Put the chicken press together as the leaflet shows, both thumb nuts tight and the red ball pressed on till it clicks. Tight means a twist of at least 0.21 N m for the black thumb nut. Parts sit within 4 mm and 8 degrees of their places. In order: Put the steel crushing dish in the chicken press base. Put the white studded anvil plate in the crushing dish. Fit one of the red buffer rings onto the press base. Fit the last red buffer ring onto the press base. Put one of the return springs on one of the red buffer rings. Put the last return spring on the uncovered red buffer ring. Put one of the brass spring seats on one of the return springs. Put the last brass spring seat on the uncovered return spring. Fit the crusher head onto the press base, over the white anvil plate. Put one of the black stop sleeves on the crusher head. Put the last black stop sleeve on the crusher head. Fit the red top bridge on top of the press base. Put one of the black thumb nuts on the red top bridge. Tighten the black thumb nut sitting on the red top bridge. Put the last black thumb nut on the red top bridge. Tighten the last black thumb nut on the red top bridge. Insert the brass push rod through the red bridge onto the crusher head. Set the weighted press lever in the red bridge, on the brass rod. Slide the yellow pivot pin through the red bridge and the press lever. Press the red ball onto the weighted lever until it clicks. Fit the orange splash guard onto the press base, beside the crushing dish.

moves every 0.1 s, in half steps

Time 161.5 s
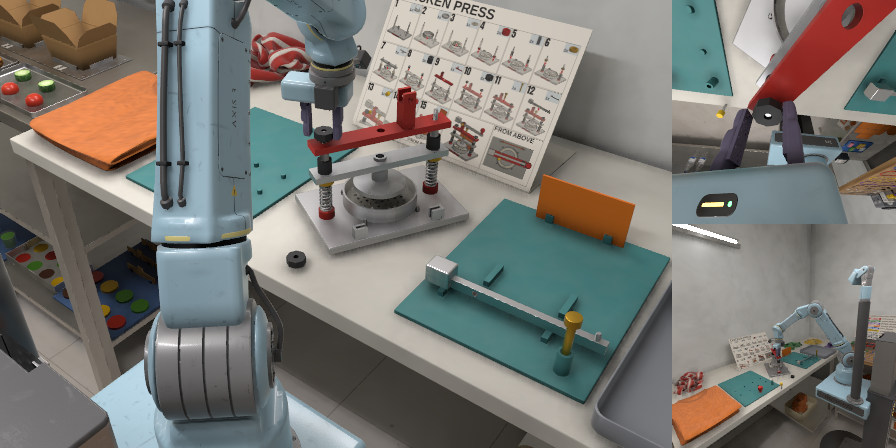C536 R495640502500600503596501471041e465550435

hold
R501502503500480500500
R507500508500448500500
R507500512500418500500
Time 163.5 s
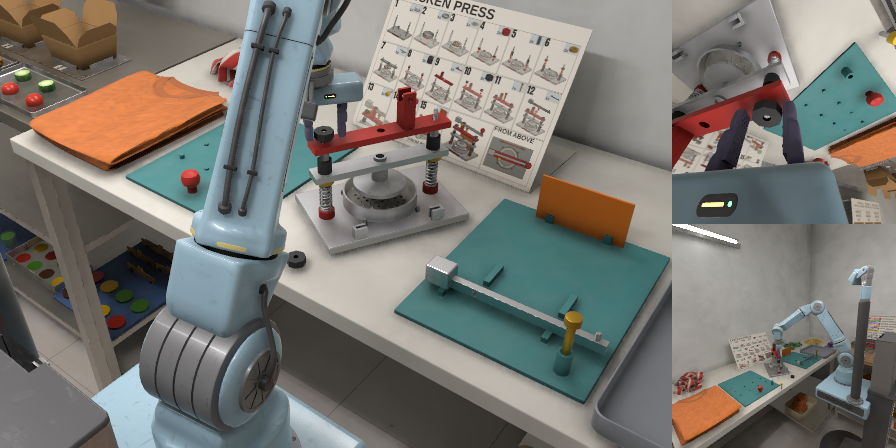C536 R486640502499600502402500480041e489550429

R507500486501392498500
R511502485499396497500
R514502489499394497500
R515500492501394498500e541508488
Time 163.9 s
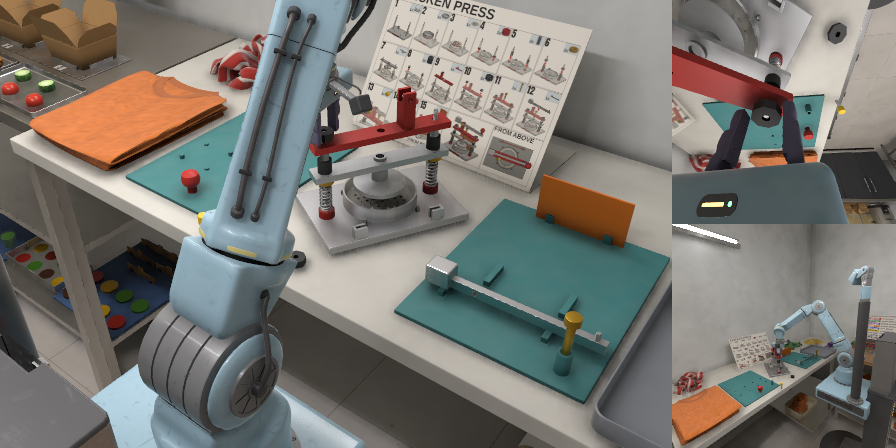C536 R489640499500600502457502410041e495550426

R516500494500394500500
R519500498500396500500
R515500500501402498500
R514500502501412498500
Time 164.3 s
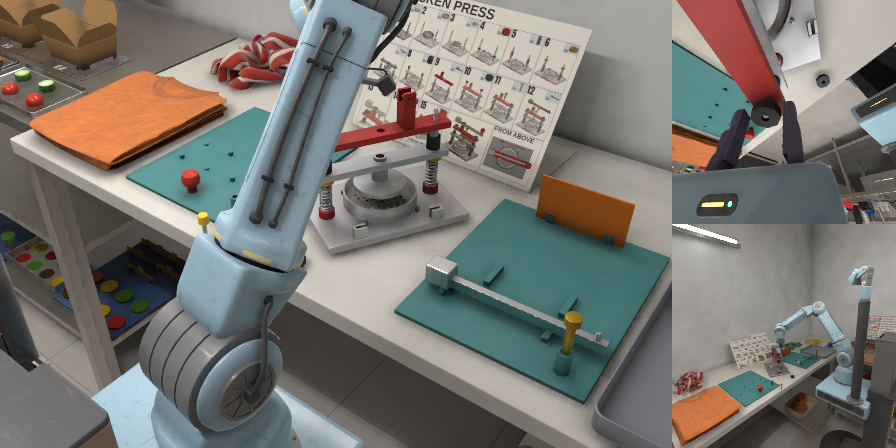C536 R492640499500600503531502405041e503553425

R506500505500444500500
R500502509500476500460
R497500507
hold
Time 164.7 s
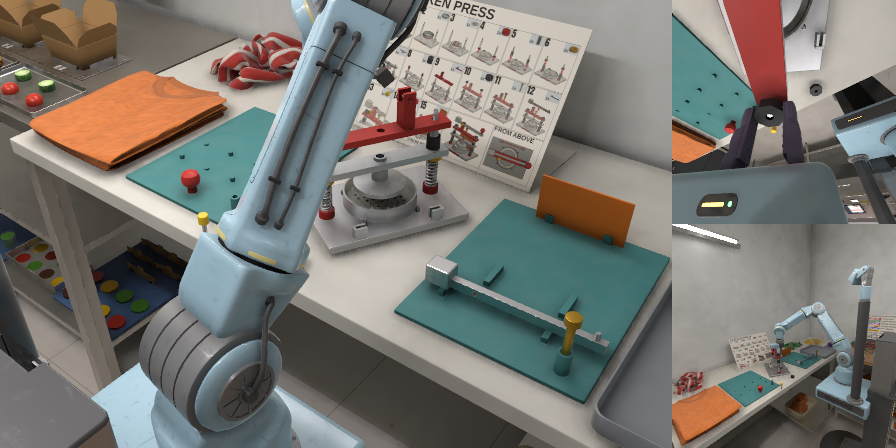C536 R493640500500600503548502412029e506555426

R500500500
hold
R498500499499524502500
R495500497499558502500
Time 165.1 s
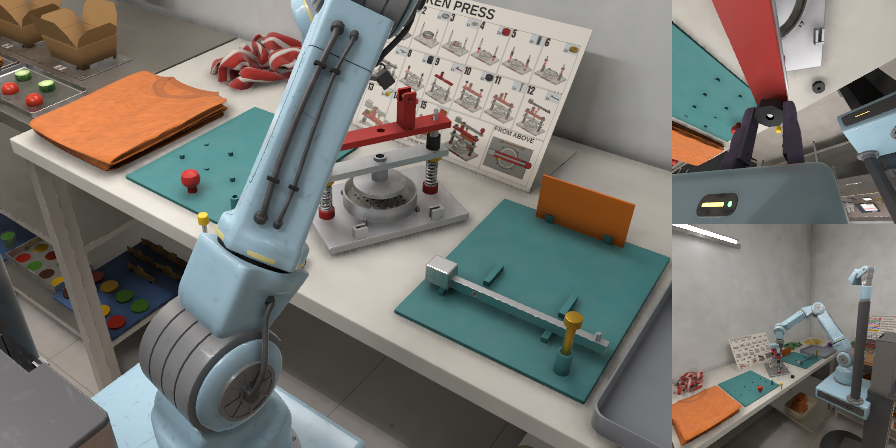C536 R492640500500600502541502409029e505555426

R490500498499584502500
R489500499499600502500
R488500501499604502500
R489500504499606502500
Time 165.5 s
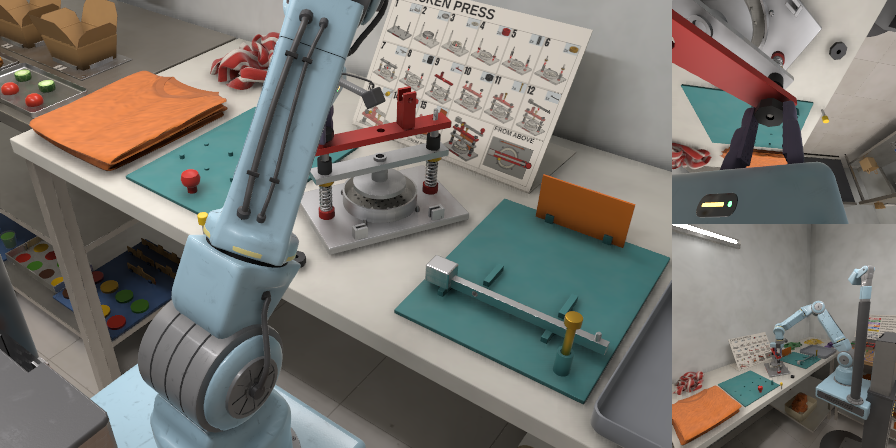C536 R489640500500600502462502407029e498552427

R490500507501604503500
R491500509501606503500
R495500511499604502500
R497500512499606502500
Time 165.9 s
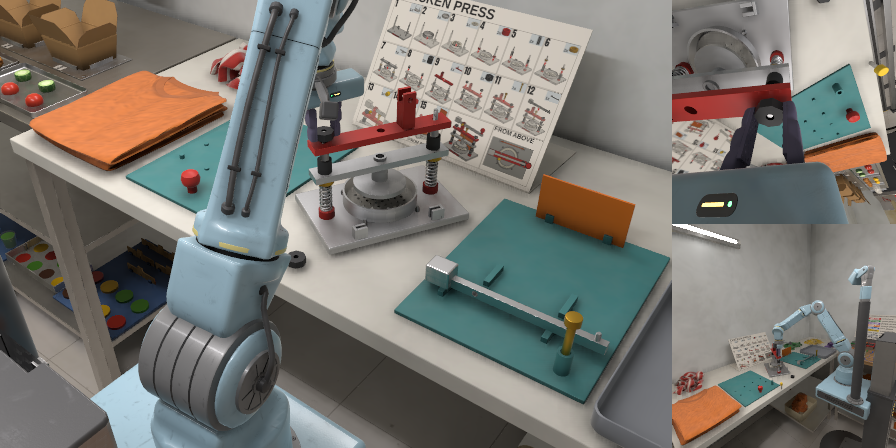C536 R488640502500600502411501454029e491550429

R499500513499610502500e479500512
R503500512499610502500
R505500513501610503500
R507500512501610503500
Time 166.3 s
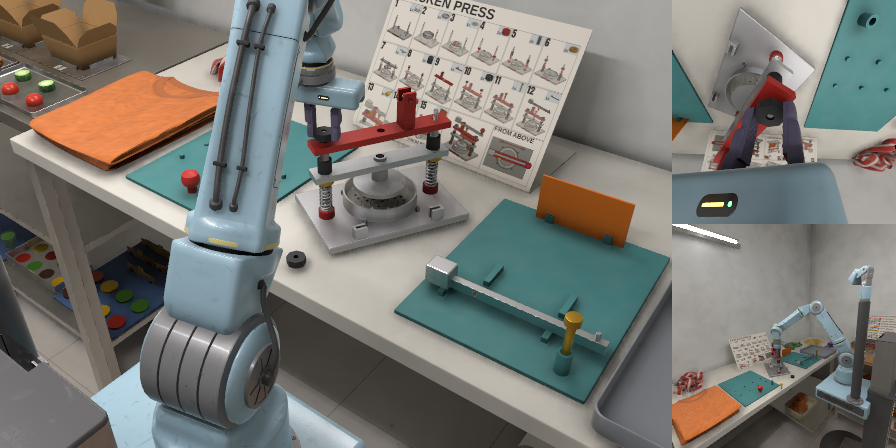C536 R488640505500600502411499545029e485550432

R510500511500612504500
R514500509500614504500
R514500507501612503500
R516500503501614503500
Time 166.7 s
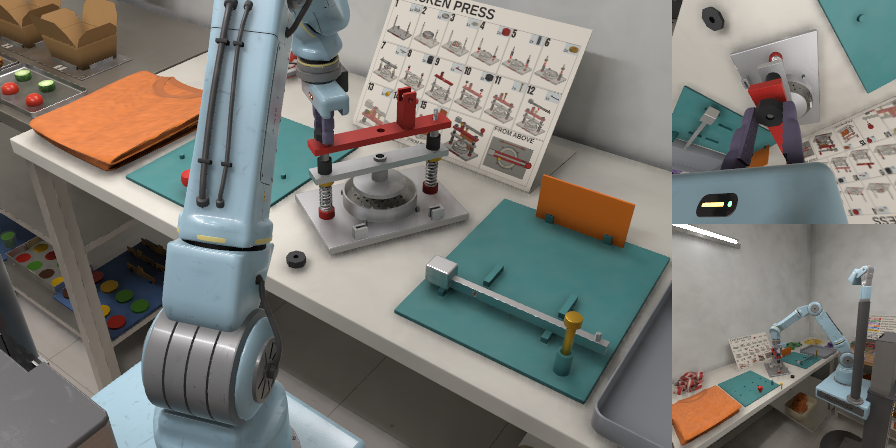C536 R489640507500600502466498594029e480551434

R518500500501616503500
R517500497501618503500
R516500494501616503500
R515500492501614503500
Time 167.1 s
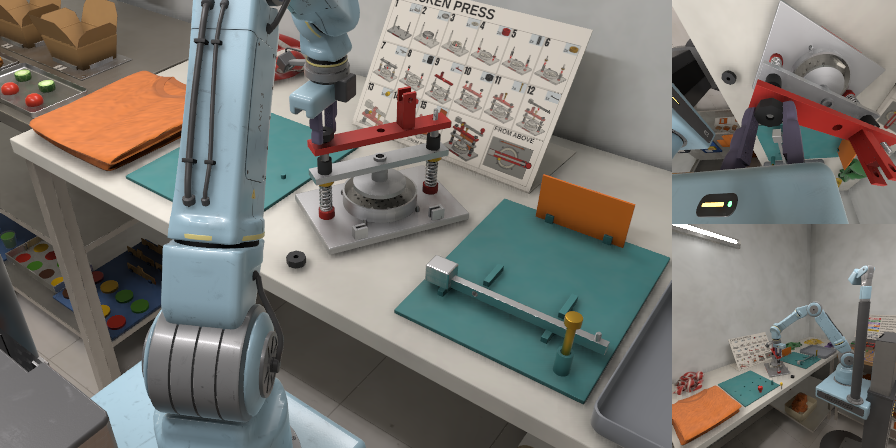C536 R493640506500600502561498579029e474551436

R512500488499616502500e483498499
R510500487499614502500
R507500486499612502500
R504500486499600502500
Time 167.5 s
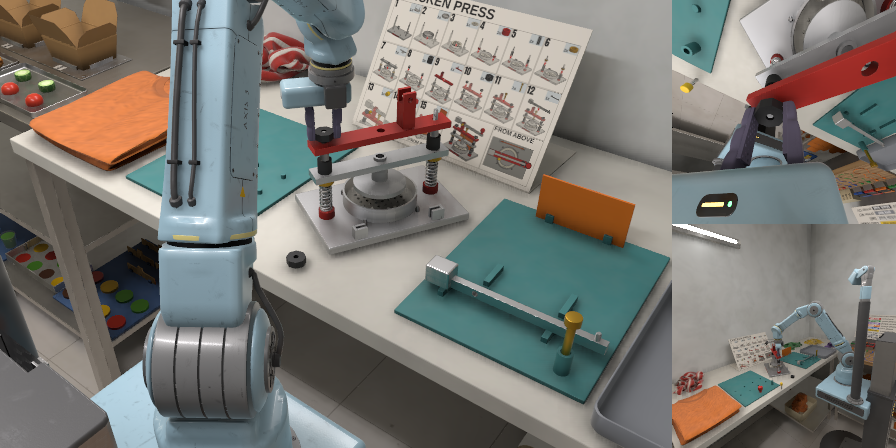C536 R494640504500600502600500506029e469551436

R501500487499588502500
R502500492499558502500
R502500496499524502500
hold
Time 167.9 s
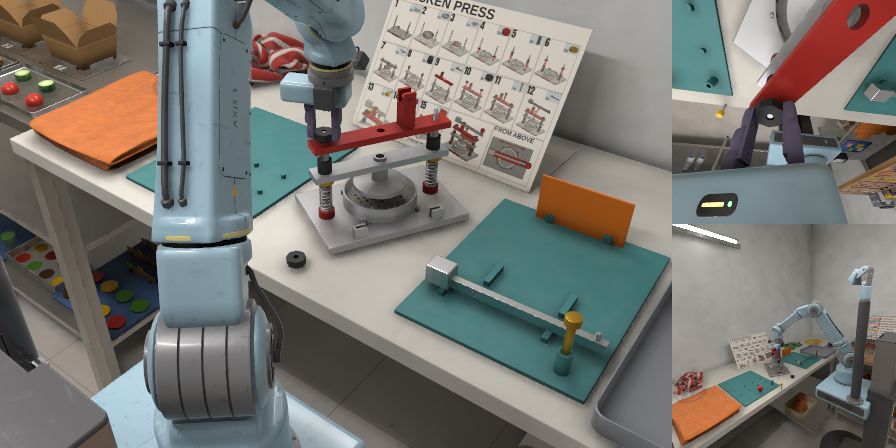C536 R494640502500600502596501471029e465550436

hold
R503498499502500501515
R503498499502500501512
hold
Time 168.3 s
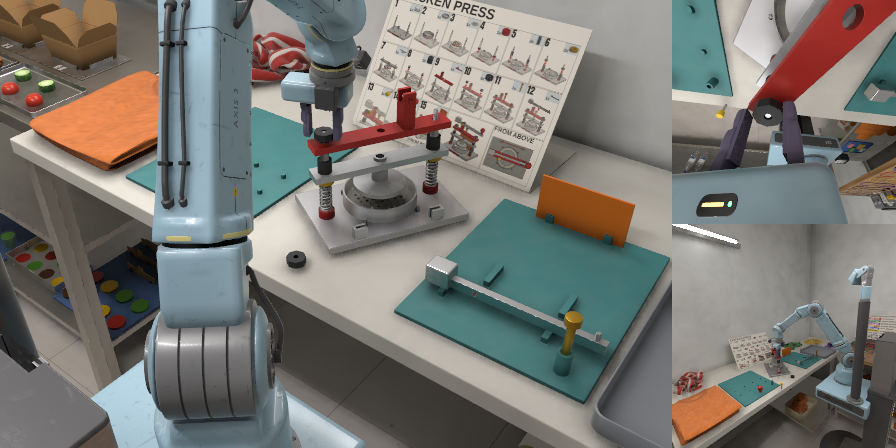C536 R495640502500600503596501471041e465550435

hold
R500502500500488500500
R506502505498458499500
R508502511498426499500
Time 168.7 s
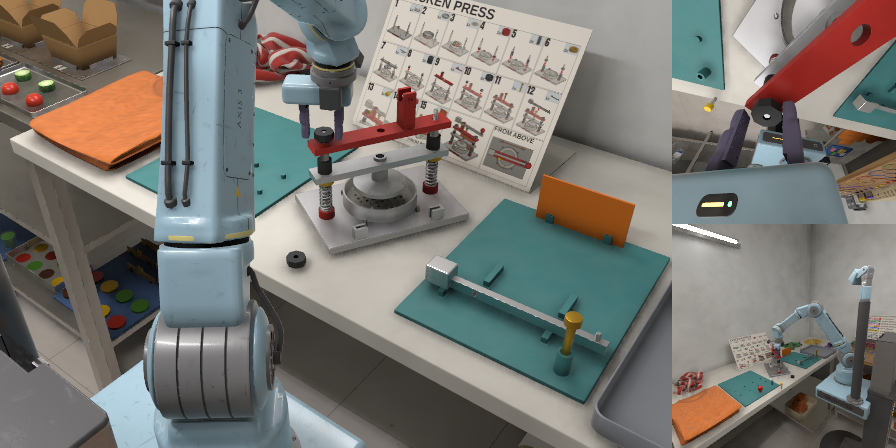C536 R495640503500600502599500485041e467550436

R504502515500404500500
R497500516501390498500
R492500516501386498500
R488500516500386500500
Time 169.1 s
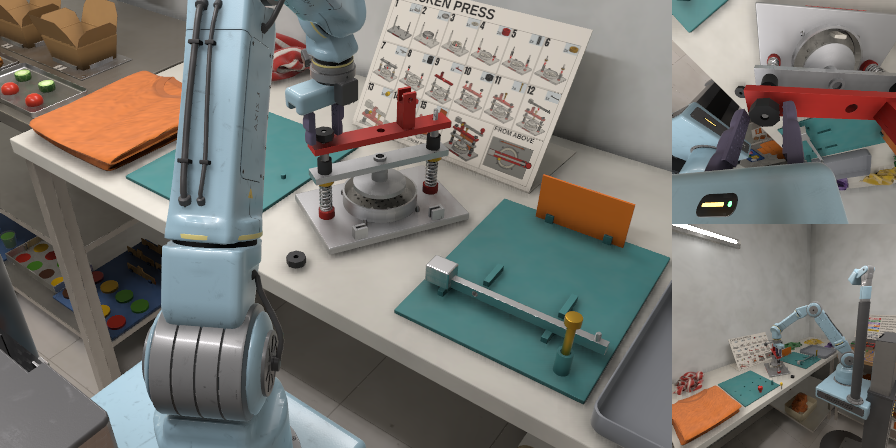C536 R494640506499600503572499569041e473551436

R485500513499384497500
R482500509501384498500
R480500504501384498500
R482500500499386497500
